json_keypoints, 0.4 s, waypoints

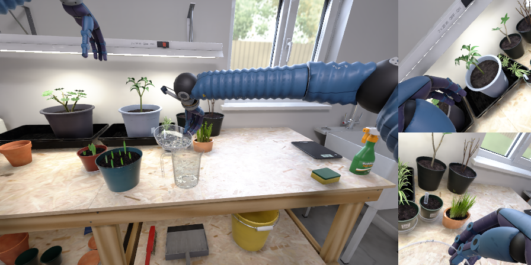R 846 -48 191, 21 26 -94, 72 -69 -4, 0, tips 14 38 143, 24 48 144, 6 48 144, -11 46 139. L 849 268 478, 0 0 -100, -100 0 0, 116, tips 15 27 139, 23 -111 142, 6 -111 142, -10 -112 137. Camera 165 -11 444, 93 -13 -36, -13 -99 2
{"right": {"points": [820.8, -79.7, 303.7, 838.4, -41.1, 191.1, 852.8, -54.9, 190.3], "thumb": [14.0, 37.5, 143.1], "index": [24.4, 47.9, 144.4], "middle": [6.3, 48.3, 143.9], "ring": [-10.7, 46.2, 139.0]}, "left": {"points": [849.5, 268.0, 597.8, 781.1, 268.0, 477.9, 917.3, 268.0, 477.6], "thumb": [15.2, 26.9, 138.8], "index": [23.0, -110.9, 142.2], "middle": [6.0, -110.8, 142.1], "ring": [-10.5, -111.5, 137.5]}}

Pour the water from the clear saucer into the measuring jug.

{"right": {"points": [818.9, -83.0, 303.9, 838.3, -42.3, 192.2, 852.7, -56.2, 191.5], "thumb": [18.3, 75.1, 134.0], "index": [17.5, 24.6, 131.3], "middle": [5.3, 34.9, 136.2], "ring": [-9.9, 38.9, 135.3]}, "left": {"points": [849.2, 267.7, 597.9, 781.0, 267.8, 478.0, 917.2, 267.8, 477.8]}}
